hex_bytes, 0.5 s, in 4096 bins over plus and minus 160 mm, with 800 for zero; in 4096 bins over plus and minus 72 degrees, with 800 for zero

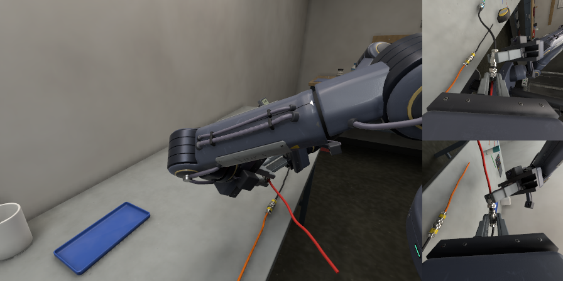R 129 287 490, -86 33 -39, -34 -94 -5, 17. L 122 286 440, 74 52 44, 56 -83 5, 14. Camera 1275, -1 40 92, 100 2 0

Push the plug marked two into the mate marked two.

800800800800800800FFF83E7FC8147F47F9809FFF
